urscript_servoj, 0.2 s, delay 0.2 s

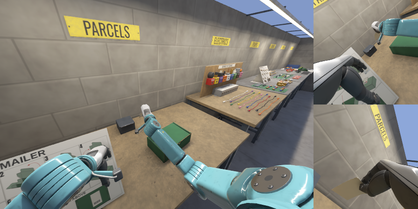R joints 36 18 -8 90 -41 -39 46, 700 -390 194, 70 -44 -56, 56 -14 82, 0, tips 15 37 124, 20 47 124, 4 51 124. L joints 63 5 -59 117 21 -102 57, 456 -66 186, 10 -14 -98, -94 32 -14, 83, tips 15 2 124, 21 -96 125, 4 -96 125. Torso joints 258. Base. Head -39 27. Camera 160 -57 563, 70 -56 -45, -63 -78 0
servoj([0.6319, 0.3157, -0.1376, 1.5732, -0.7162, -0.6875, 0.8039]) # right
rq_move(255) # right
set_thumb([0.015, 0.037, 0.124]) # right
set_index([0.020, 0.047, 0.124]) # right
set_middle([0.004, 0.051, 0.124]) # right
servoj([1.0941, 0.0812, -1.0348, 2.0462, 0.3593, -1.7761, 1.0034]) # left
rq_move(35) # left
set_thumb([0.015, 0.002, 0.124]) # left
set_index([0.021, -0.096, 0.125]) # left
set_middle([0.004, -0.096, 0.125]) # left
set_torso([0.258])
set_base([0.000, 0.000, 0.0000])
set_head([-0.6792, 0.4643])

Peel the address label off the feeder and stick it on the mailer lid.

servoj([0.6326, 0.3146, -0.1380, 1.5720, -0.7179, -0.6878, 0.8040]) # right
rq_move(254) # right
set_thumb([0.017, 0.047, 0.121]) # right
set_index([0.020, 0.046, 0.123]) # right
set_middle([0.004, 0.050, 0.123]) # right
servoj([1.0938, 0.0824, -1.0342, 2.0467, 0.3596, -1.7751, 1.0031]) # left
set_base([-0.002, -0.015, -0.2203])
set_head([-0.6770, 0.4644])
